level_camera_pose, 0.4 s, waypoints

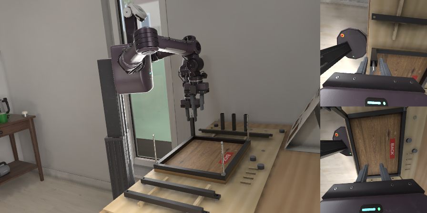R 155 293 1281, 0 100 1, 85 1 -52, 34. L 147 418 1531, 1 100 0, 86 0 -51, 34. Base. Camera 564, -2 21 98, 100 9 0
R539573570500600501585501448034 L537604633501600500586500449034 B500500500

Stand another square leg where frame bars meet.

R558580576500600501569501428044 L538587640
